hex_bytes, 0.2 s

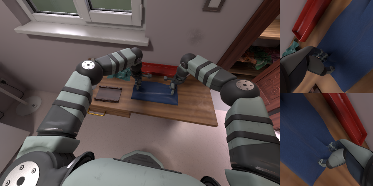R 211 584 410, -7 88 -47, 12 47 87, 25, tips 13 20 105, 17 58 105, 3 58 105, -11 59 102. L -12 582 449, -10 88 -46, -17 -47 -87, 26, tips 13 -20 104, 18 -58 105, 3 -59 106, -11 -59 102. Base. Head 10 55. Camera 1407, 0 82 57, 100 0 0

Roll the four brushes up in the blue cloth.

7EC87679B7AC7F4807A0680080080080080080080080080080080080080B78C79485580B8029FA800800800800800800800800800800800800800800800800800
